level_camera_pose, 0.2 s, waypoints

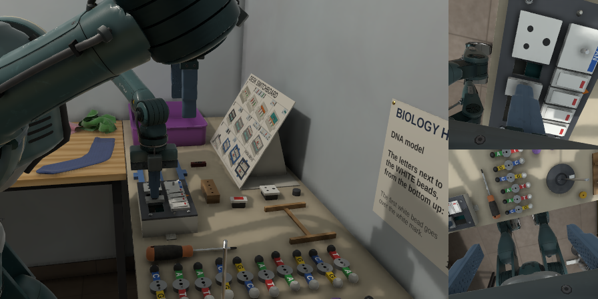R -60 173 680, 0 100 0, 24 0 -97, 110. L -157 488 976, 0 100 1, 97 0 23, 0. Base. Camera 562, 1 35 94, 100 -4 0
R485543420500600500524500403110 L461622494500600501597500523000 B500500500

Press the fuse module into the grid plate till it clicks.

L461625494499600501597500523000
